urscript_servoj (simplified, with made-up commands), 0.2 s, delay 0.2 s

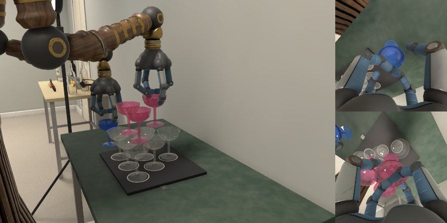R joints -17 2 -8 106 0 -107 115, 503 -42 268, 1 0 -100, 0 -100 0, 82, tips 0 -50 178, 8 0 149, 0 51 180, -8 0 148. L joints -28 -20 18 107 6 -88 -71, 392 234 142, 0 0 -100, -13 99 0, 116, tips 0 68 179, 8 0 148, 0 -68 179, -8 0 149. Torso joints 694. Base. Camera 78 -973 486, 44 86 -26, 89 -46 -1
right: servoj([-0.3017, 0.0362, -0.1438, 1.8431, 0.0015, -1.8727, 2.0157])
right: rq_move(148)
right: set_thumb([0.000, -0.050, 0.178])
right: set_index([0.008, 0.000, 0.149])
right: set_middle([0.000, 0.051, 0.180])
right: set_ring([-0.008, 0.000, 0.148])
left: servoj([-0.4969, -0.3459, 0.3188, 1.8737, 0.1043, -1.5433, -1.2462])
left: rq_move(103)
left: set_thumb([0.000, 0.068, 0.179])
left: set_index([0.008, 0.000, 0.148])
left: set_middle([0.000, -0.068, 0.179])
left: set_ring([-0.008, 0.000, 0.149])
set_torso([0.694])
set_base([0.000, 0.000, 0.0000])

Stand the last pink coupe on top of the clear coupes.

right: servoj([-0.2999, 0.0335, -0.1423, 1.8182, 0.0046, -1.8487, 2.0103])
right: rq_move(167)
right: set_thumb([0.000, -0.040, 0.175])
right: set_index([0.000, 0.000, 0.142])
right: set_middle([0.000, 0.039, 0.176])
right: set_ring([-0.002, 0.000, 0.143])
left: servoj([-0.4975, -0.3417, 0.3155, 1.8340, 0.1021, -1.5072, -1.2466])
left: rq_move(104)
left: set_index([0.002, 0.000, 0.142])
left: set_ring([0.000, 0.000, 0.142])
set_base([0.000, 0.000, 0.0002])
